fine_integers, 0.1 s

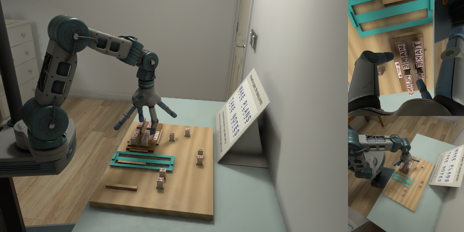R 465 50 102, 1 0 -100, -36 93 0, 89, tips 0 -54 158, 124 0 138, 0 54 157, -124 0 138. Base. Camera 427 -978 635, 13 89 -43, 99 -12 3
46486,5004,10192,-5775,30807,11,8923,0,-5394,15771,12380,0,13836,0,5429,15730,-12386,0,13830,0,0,0

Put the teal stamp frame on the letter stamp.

45166,499,10190,1016,31374,-58,9020,0,-5408,15770,12363,0,13826,0,5451,15721,-12369,0,13820,-4,3,0
